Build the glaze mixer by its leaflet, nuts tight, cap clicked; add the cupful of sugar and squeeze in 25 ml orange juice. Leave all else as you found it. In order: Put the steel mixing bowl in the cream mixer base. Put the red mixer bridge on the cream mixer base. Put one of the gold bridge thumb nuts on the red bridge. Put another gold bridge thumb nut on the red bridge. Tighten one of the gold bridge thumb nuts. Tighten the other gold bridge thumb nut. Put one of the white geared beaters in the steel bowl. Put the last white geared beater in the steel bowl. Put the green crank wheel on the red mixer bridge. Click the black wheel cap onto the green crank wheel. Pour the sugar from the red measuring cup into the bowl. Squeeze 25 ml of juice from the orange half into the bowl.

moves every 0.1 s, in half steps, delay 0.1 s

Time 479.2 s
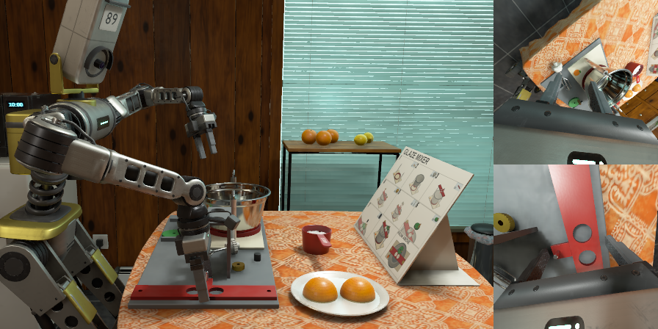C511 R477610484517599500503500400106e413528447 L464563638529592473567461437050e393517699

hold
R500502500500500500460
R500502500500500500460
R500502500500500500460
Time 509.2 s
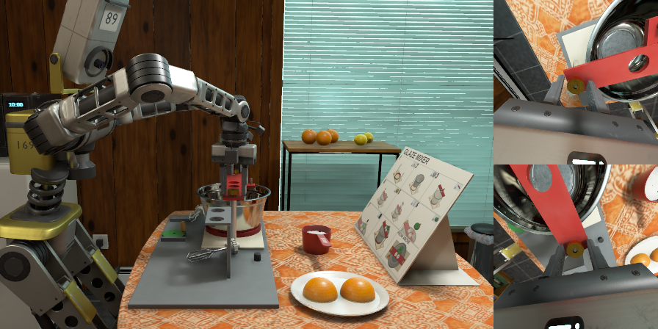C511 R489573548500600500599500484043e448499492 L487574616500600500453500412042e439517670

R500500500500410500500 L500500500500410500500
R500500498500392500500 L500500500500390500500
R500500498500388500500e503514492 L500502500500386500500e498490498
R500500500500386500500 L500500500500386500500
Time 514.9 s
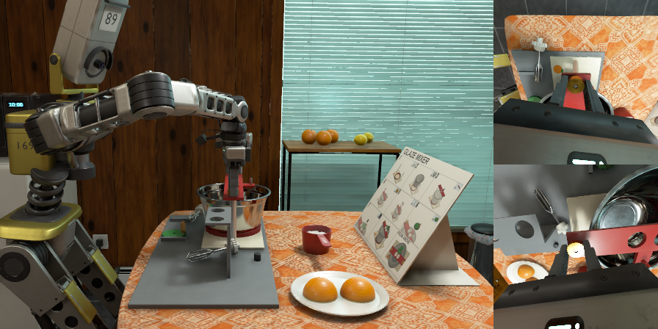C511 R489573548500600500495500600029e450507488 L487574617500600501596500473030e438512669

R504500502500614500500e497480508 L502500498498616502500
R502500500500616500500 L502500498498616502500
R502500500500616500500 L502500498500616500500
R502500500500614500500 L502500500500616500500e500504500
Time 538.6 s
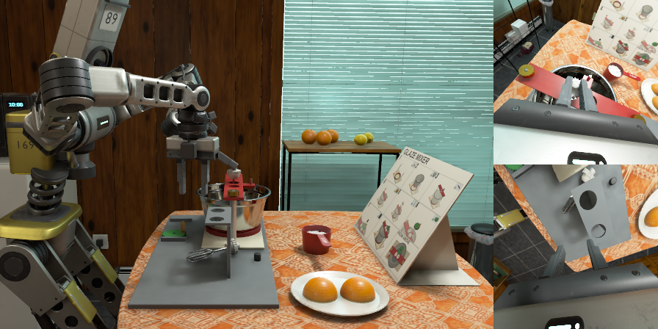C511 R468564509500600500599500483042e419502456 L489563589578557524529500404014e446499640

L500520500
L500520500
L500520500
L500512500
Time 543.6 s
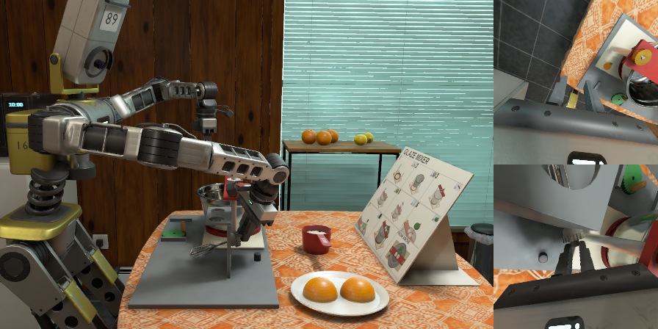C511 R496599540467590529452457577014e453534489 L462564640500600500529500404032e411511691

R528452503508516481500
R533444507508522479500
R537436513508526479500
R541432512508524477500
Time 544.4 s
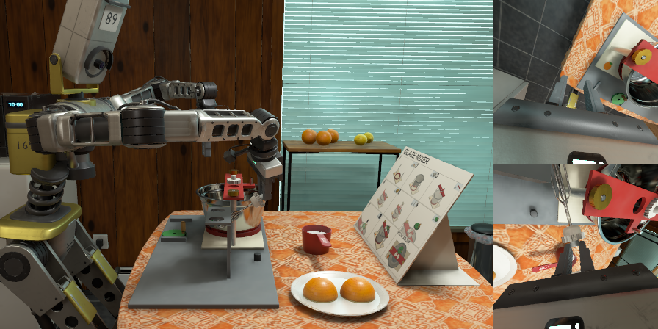C511 R511571544508590544457463583014e448522478 L462564640500600500529500404032e411511691

R533418509509486469500
R527424508509484469500e491476493
R517428511509484469500e489482487
R505432514511484469500e486490481
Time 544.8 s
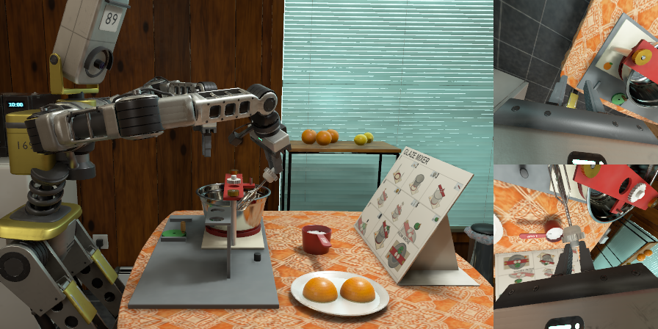C511 R518554545523583551441470575014e446517477 L462564640500600500529500404032e411511691

R488434525513484471500
R473436539513484471500
R459440554513486471500
R449448561515486471500
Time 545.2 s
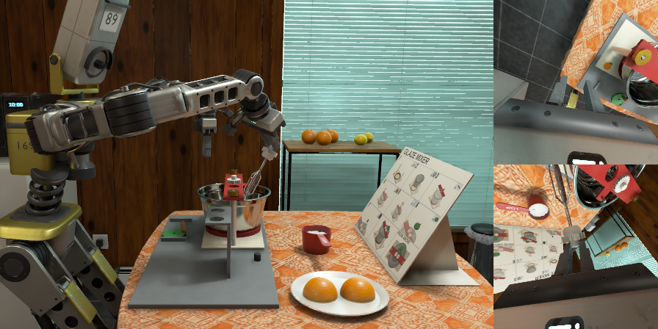C511 R514540552534571562427479565014e443515472 L462564640500600500529500404032e411511691

R445464561515488471500
R443478561517492470500
R441490559517494470500
R441496553517494470500
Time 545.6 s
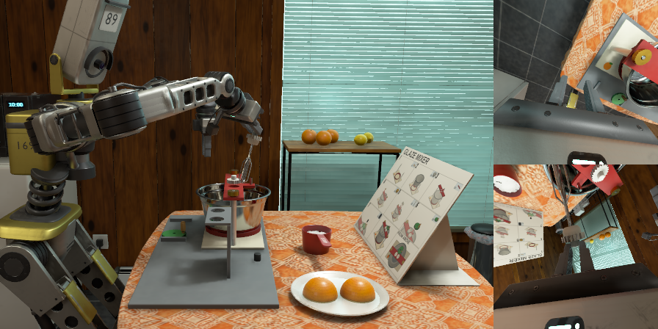C511 R502533566543554572419489557014e439515468 L462564640500600500529500404032e411511691

R442498549518494472500
R446500545516496476500
R461506532511498483500
R480512518505498491500e504514500
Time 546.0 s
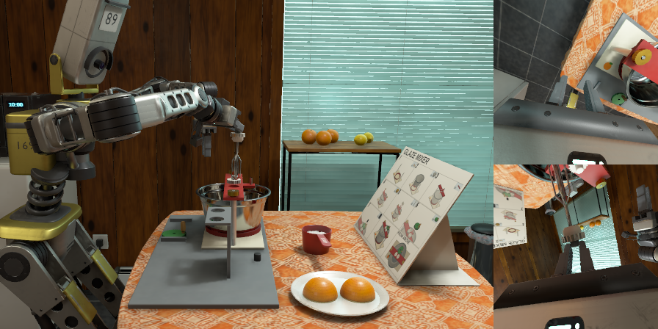C511 R490532576550536579416499554014e437517465 L462564640500600500529500404032e411511691

R495510507e502506500
hold
R500500500500500498500
hold
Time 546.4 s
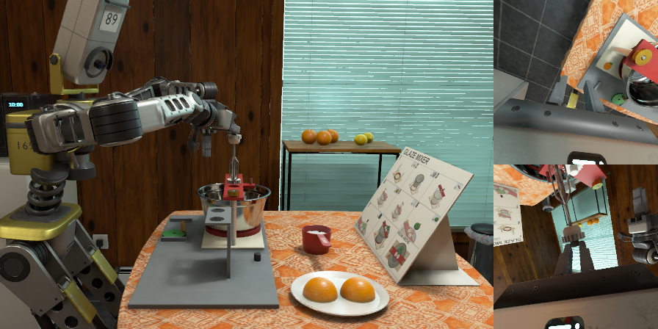C511 R489534577550534580415500553014e438519465 L462564640500600500529500404032e411511691

hold
R502512498
R500522498502500502500
R500524498
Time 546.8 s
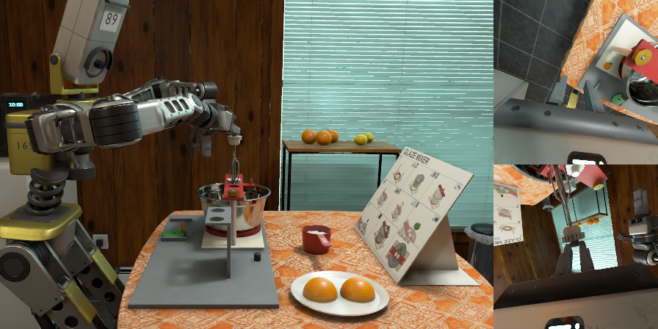C511 R489536577550534580415500553014e438519465 L462564640500600500529500404032e411511691

R500520500500500500500
R500518500
R500518500
R502524500e502508502
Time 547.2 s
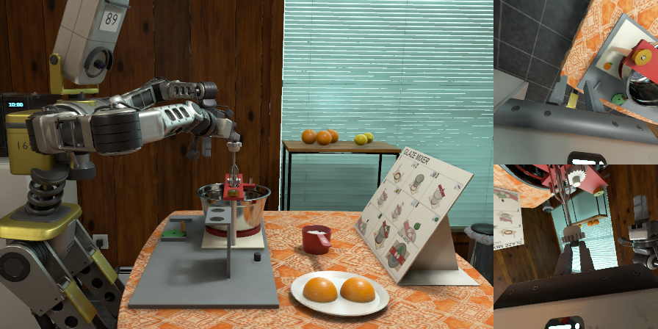C511 R489540577550534580415500553014e438523465 L462564640500600500529500404032e411511691

R500534500
R500544500
R500554500
R500556500
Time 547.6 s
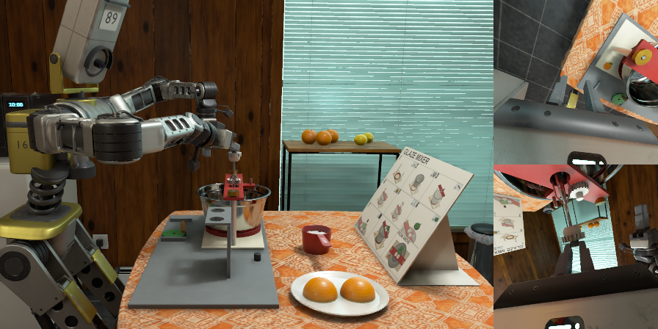C511 R489548577550534580415500553014e438527465 L462564640500600500529500404032e411510691

R498556500
R500552500
R500548500
R500538500e498520500
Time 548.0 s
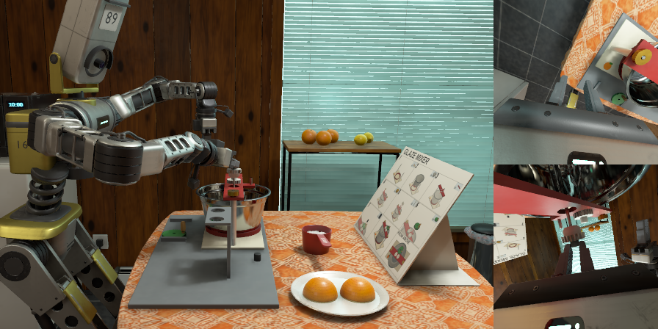C511 R489559577550534580415500553014e438537465 L462564640500600500529500404032e411510691

R500528500e500510502
R500522500e498512498
R498522500e498516502
R500520500e496520500
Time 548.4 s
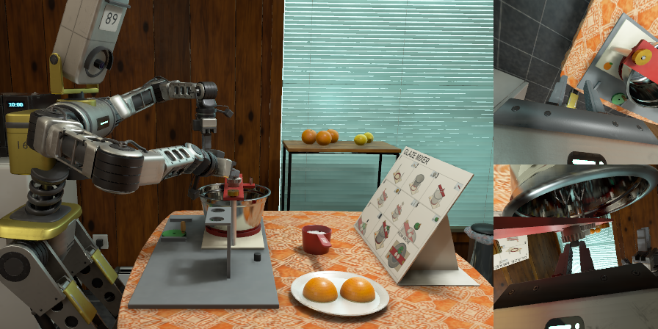C511 R489566577550534580415500553014e438541465 L462564640500600500529500404032e411511691

R500520500e496522502
R500512500e496516500
hold
hold
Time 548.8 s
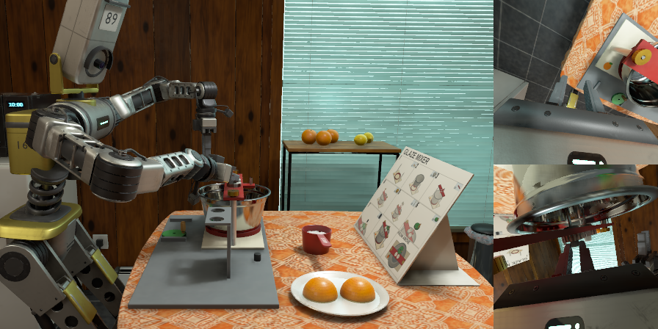C511 R489569577550533580415500553014e437545465 L462563640500600500529500404032e411511691

hold
R500506500498500502540
R500504500498500500540
R500504502498500500540
R500500502500500500539
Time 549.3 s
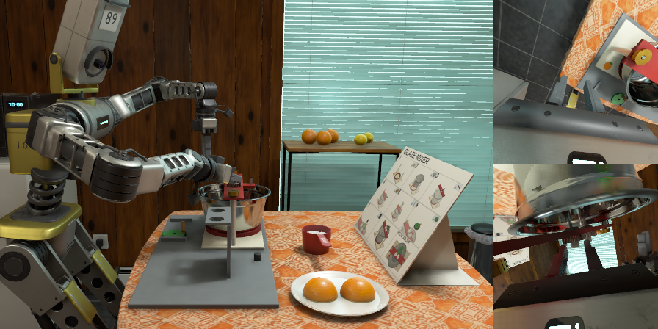C511 R489570577550534580415500553047e437545465 L462564640500600500529500404032e411511691

R500500500
hold
R495496490
R486490477e480498480
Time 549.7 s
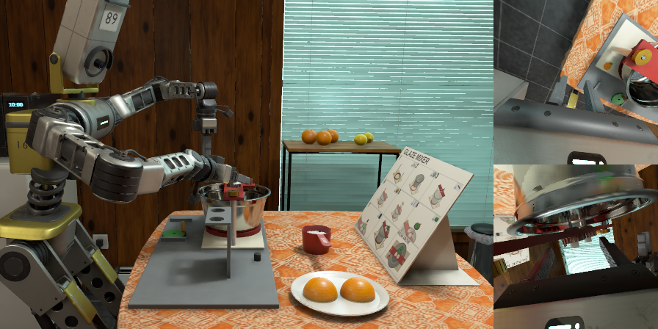C511 R489570577550534580415500553086e437545465 L462564640500600500529500404032e411511691

R469488467494498501500e471488468
R448490462486496503500e469470465
R425500469469494509500e484442475
R402516481445486515500
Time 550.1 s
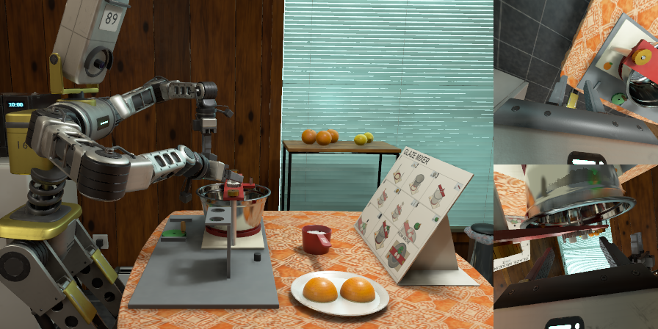C511 R482567571549538579415502552086e431542459 L462564640500600500529500404032e411511691

R389532490428478521500
R383542492422474523500
R385552492424470527500
R393562491426468531500e574448606
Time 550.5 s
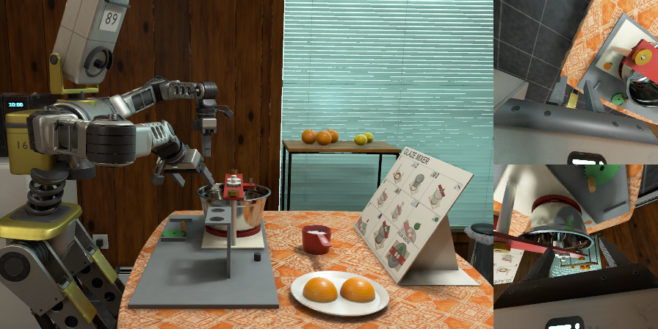C511 R460573568532576557408511537086e438526464 L462564640500600500529500404032e411511691

R427570494434470530500e568470608
R476576500450474525500e551498598
R502570504469484517500e532518567
R506554503487494509500
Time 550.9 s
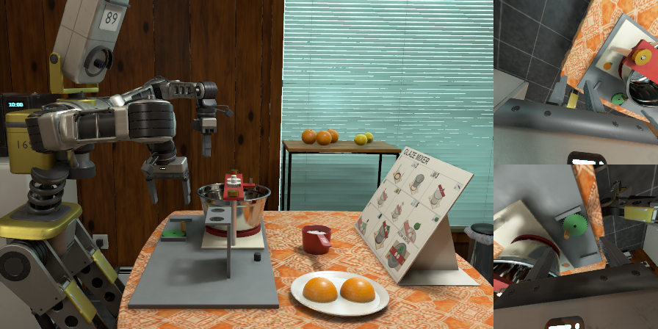C511 R445587567505598520401503512086e451520485 L462564640500600500529500404032e411511691

R502532504496498502500
R500514502
hold
hold
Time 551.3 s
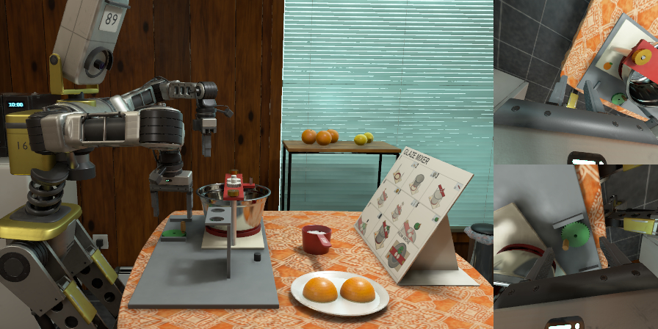C511 R445595567501599514400500509086e454524490 L462564640500600500529500404032e411511691

R500526502500506500500
R503550506500510500500
R503558506
R501552506
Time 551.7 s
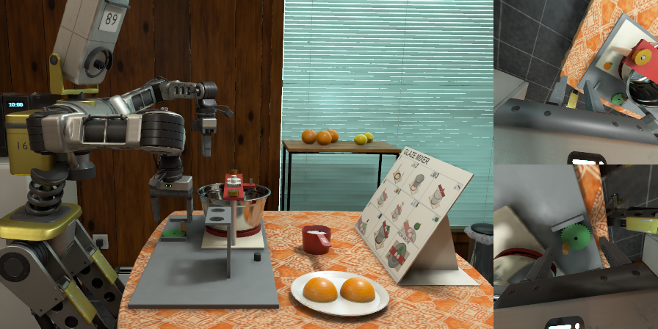C511 R446601568501599514401500512086e454527491 L462564640500600500529500404032e411511691

R499542506
R500530504
R500516502
hold
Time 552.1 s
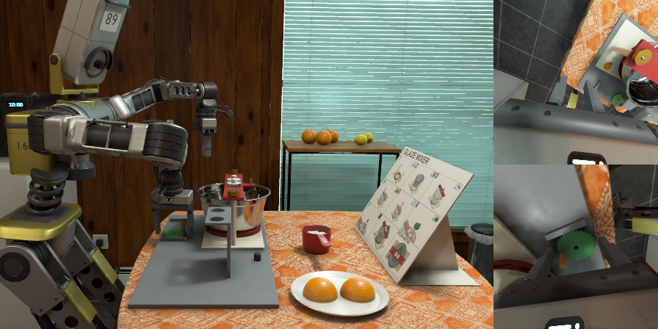C511 R446610569502599514401500513086e455533493 L462564640500600500529500404032e411511691

hold
hold
hold
R500500500500500500460
R500500500500500500460
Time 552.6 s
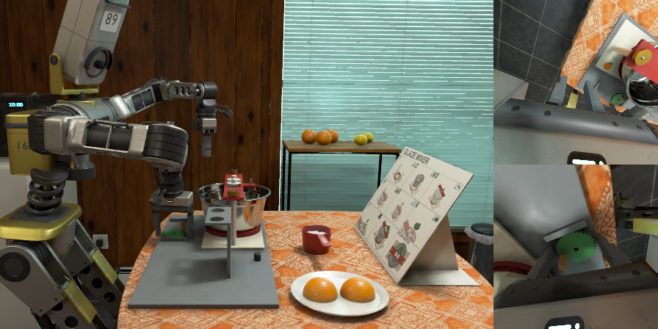C511 R446611569502599514401500513084e455534494 L462564640500600500529500404032e411511691

R500500500500500500460
R500500500500500500490
R500494500500500500490
R500480500500500500490
R502460496
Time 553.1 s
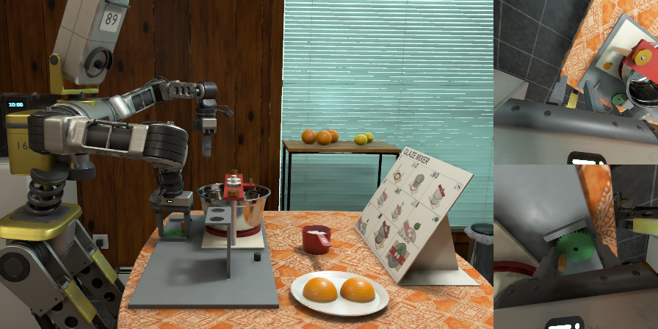C511 R446610569502599514401500513068e455533494 L462564640500600500529500404032e411511691

R501442494
R500426496500508500500e495454490
R502412502500522500500e495444492
R509402509500538500500e494438505
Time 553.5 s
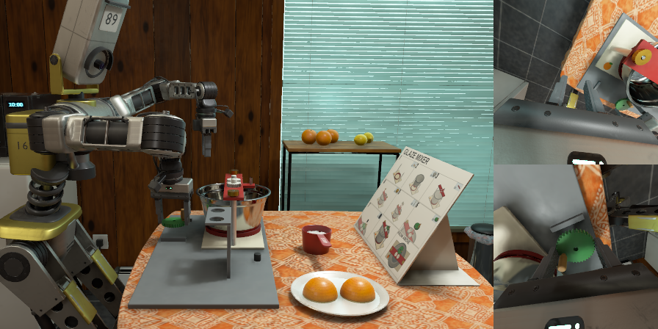C511 R446599568502599514401500515068e454526491 L462564640500600500529500404032e411511691

R516394517500552500500
R534398523500560500500
R563414527500562500500
R585434531500562500500
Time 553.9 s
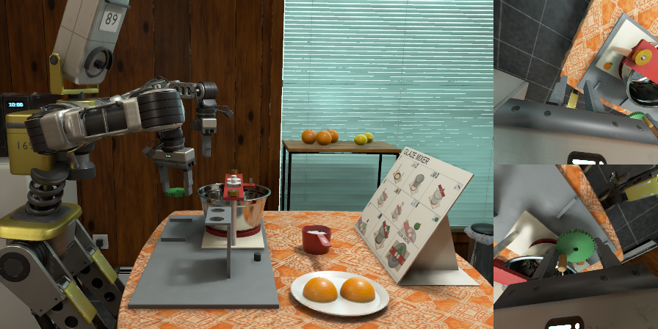C511 R448579571506599513410500544068e453513493 L462564640500600500529500404032e411511691

R599450531500562500500
R605462531500562500500
R609470528500560498500
R611478526500560498500
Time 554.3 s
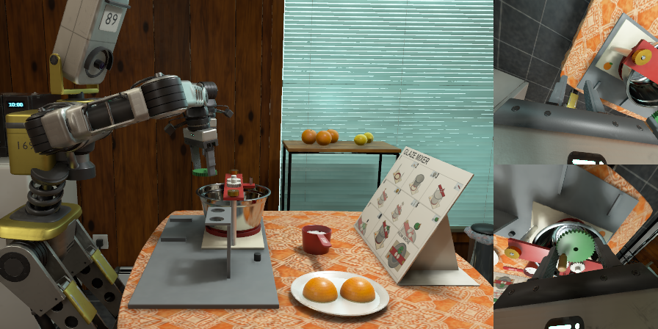C511 R470565578511599508445500583068e454508502 L462564640500600500529500404032e411511691

R610484522500560498500
R600494513500552498500
R583506505500542498500
R558516499500526498500
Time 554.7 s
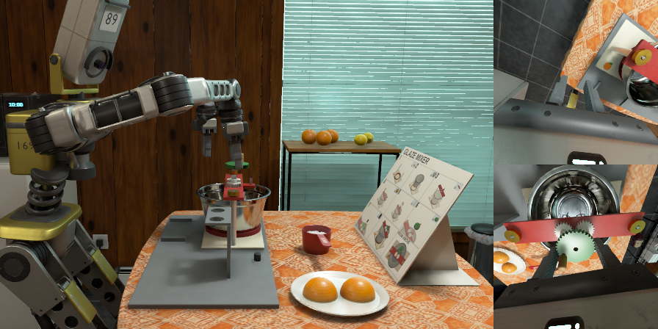C511 R493561583513599502485500599068e455508516 L462564640500600500529500404032e411511691

R532524499500510498500
R512522499500502498500
R504512500
hold
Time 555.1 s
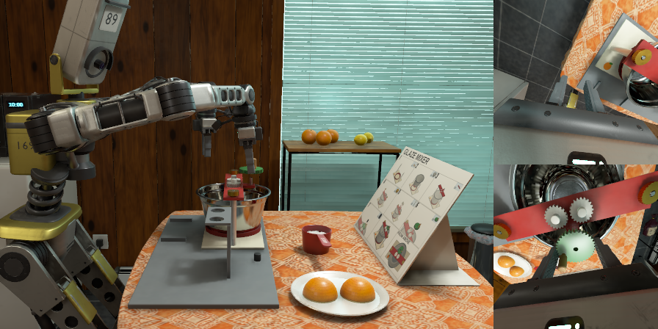C511 R501564583514599501497500600068e456511520 L462564640500600500529500404032e411511691

R500500500
hold
R500504500
R500514500
R500520500498498500500
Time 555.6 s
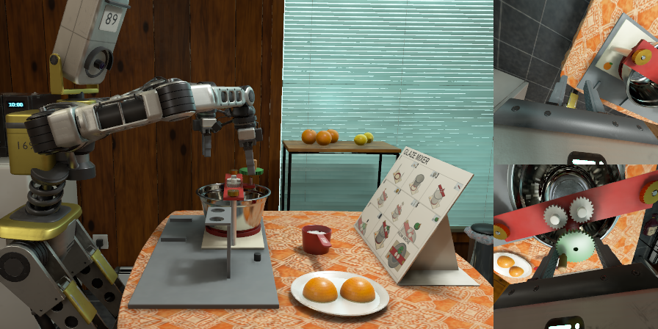C511 R501565583514599501497500600068e456511520 L462564640500600500529500404032e411511691

R500520498
R498518500
R498518500
R500522500
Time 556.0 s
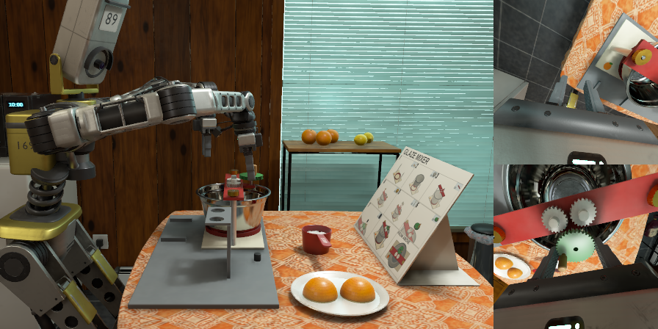C511 R501570583514599500496501600068e456513520 L462564640500600500529500404032e411511691

R500522500
R500516500
hold
R500502500
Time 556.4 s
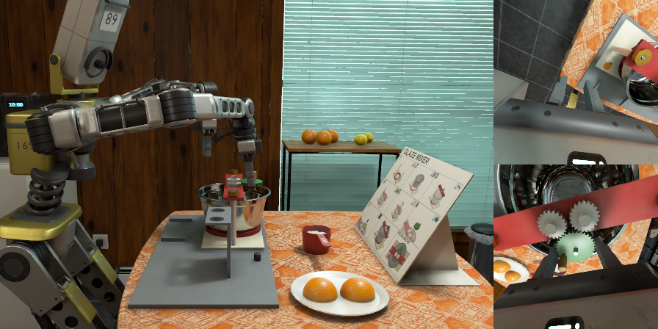C511 R501574583514599500496500600068e457515520 L462564640500600500529500404032e411511691

hold
hold
R500502500500500500514
hold
hold
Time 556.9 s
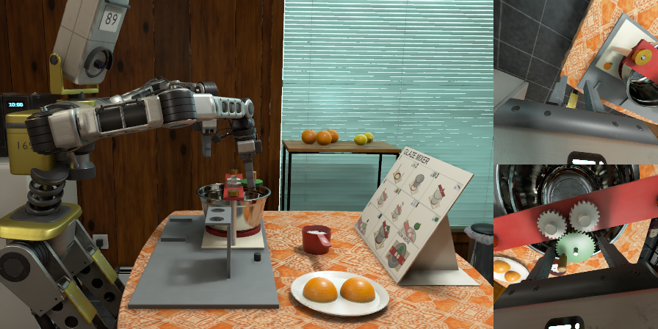C511 R501574583514599500496500600082e457515520 L462564640500600500529500404032e411511691

hold
R500490500
R500474500
R501454494
R503438486500502500500
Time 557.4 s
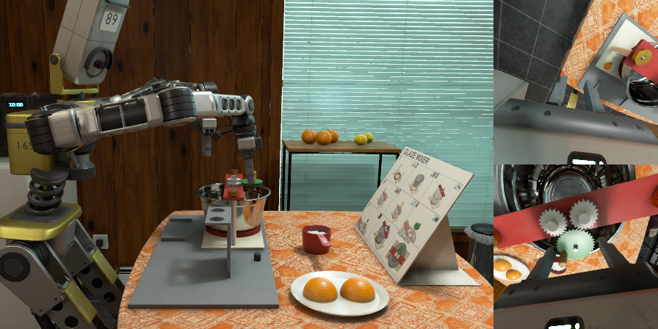C511 R501571582514599500496500600082e457514520 L462564640500600500529500404032e411511691

R504440459502508502500
R507456423503516506500
R511472395503522508500e491482419
R510486385503524508500e486486413
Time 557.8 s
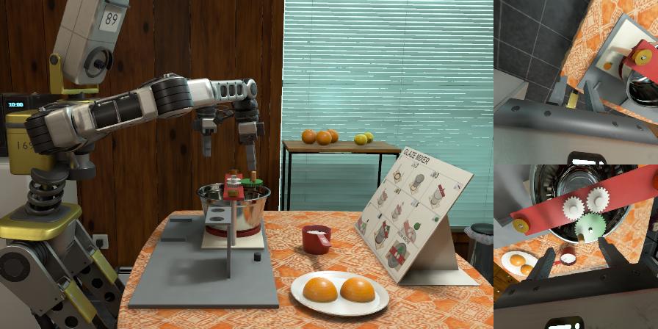C511 R502560573513599500502499600082e455509513 L462564640500600500529500404032e411511691

R510504385501524506500e484500415
R510528391501526508500
R509554403501526508500
R507580419501526508500
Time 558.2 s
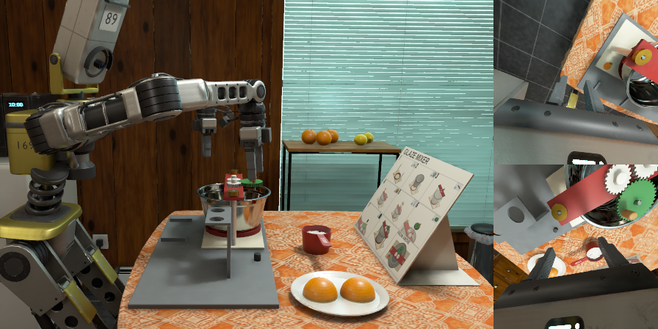C511 R504562546507600500523498597082e452509494 L462564640500600500529500404032e411511691

R506596433501526506500
R505602443501524506500
R504600451501522506500
R503592462500516504500
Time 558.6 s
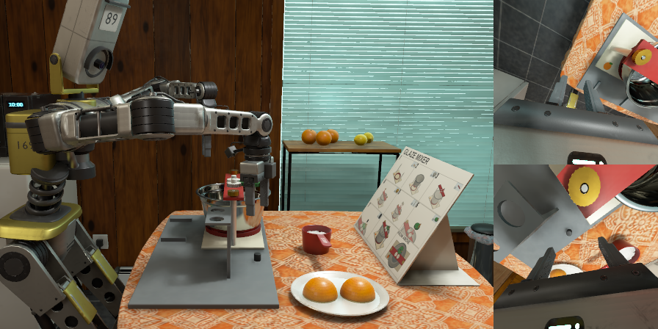C511 R505583532502600500541499591082e451518485 L462564640500600500529500404032e411511691

R502576474498510502500
R501556488
R502536498
hold
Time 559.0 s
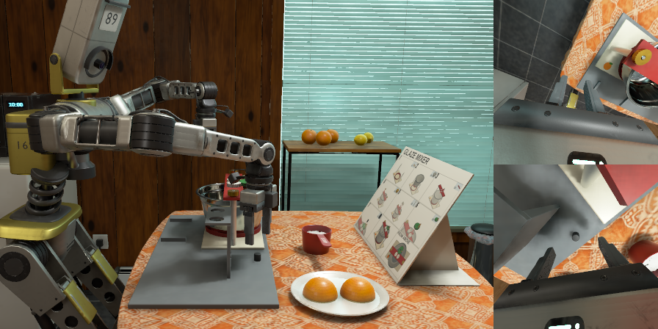C511 R506598528500600499547500588082e451526483 L462564640500600500529500404032e411511691

R500502500
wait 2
R500500500500500500460
R500500500500500500460
R500500500500500500460
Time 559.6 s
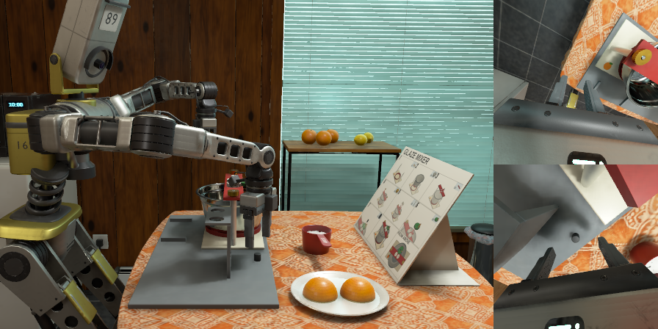C511 R506599528500600499547500588082e451527483 L462564640500600500529500404032e411511691

R500500500500500500486
hold
hold
R500510500
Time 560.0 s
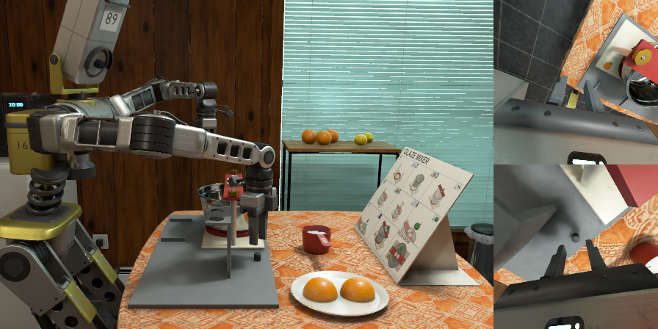C511 R506599528500600499547500588038e451527483 L462564640500600500529500404032e411511691

R498528502502500500500
R498540502
R500540500
R500534500
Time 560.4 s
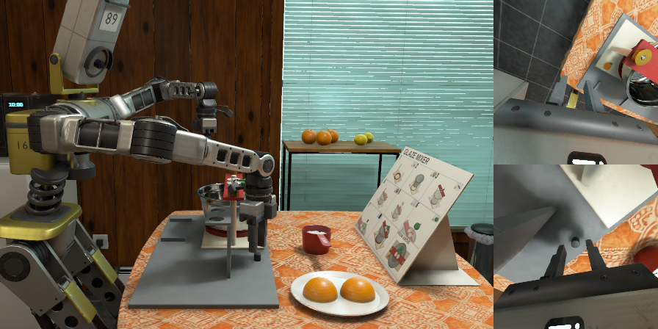C511 R505604528500600500547500588038e451530484 L462564640500600500529500404032e411511691

R500528500
R500518500
R500508500
hold
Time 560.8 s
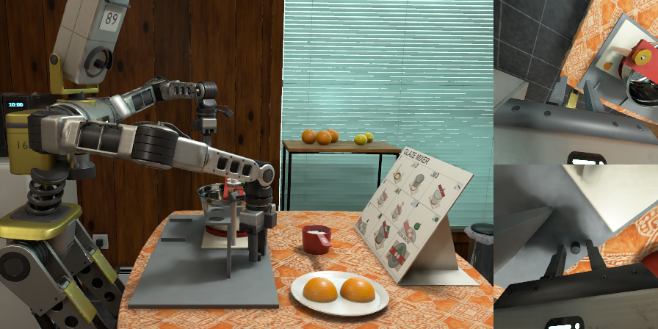C511 R506610528500600500547500588038e452533485 L462564640500600500529500404032e411511691

hold
R500500500500500500462
hold
hold
hold
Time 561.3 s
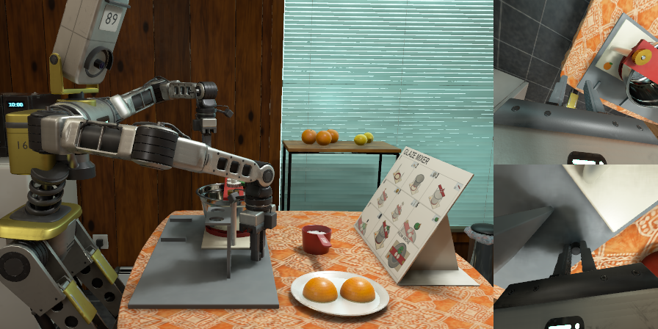C511 R506610528501600500547500588018e452533485 L462564640500600500529500404032e411511691

R500496500
R500482500
R500464502
R499438506500502500500e500464498 Le500500500
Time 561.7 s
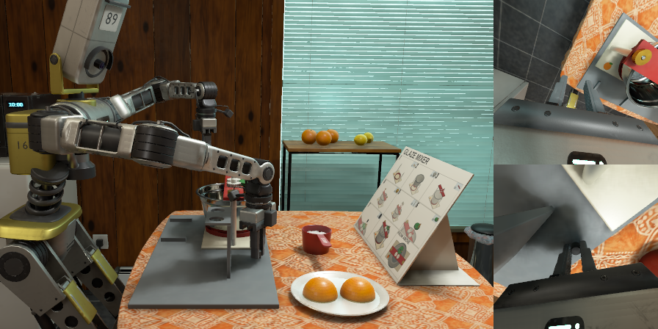C511 R506608528501600500547500588018e451532484 L462564640500600500529500404032e411511691

R499416514500506502500e498452500
R498398526500514502500
R498390540500520502500
R496386547500522500500
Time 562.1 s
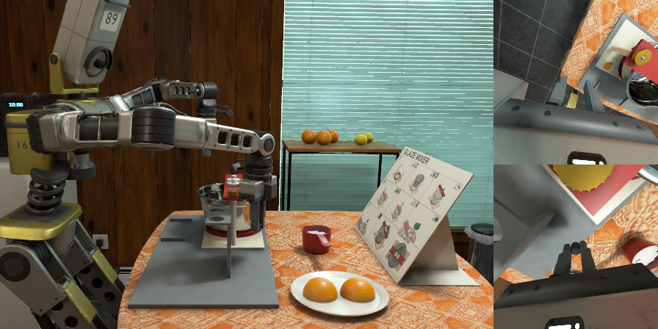C511 R505589532500600501553499585018e451523485 L462564640500600500529500404032e411511691

R496386551500524500500
R495390561500524500500
R494402573498524502500
R492434593498526502500
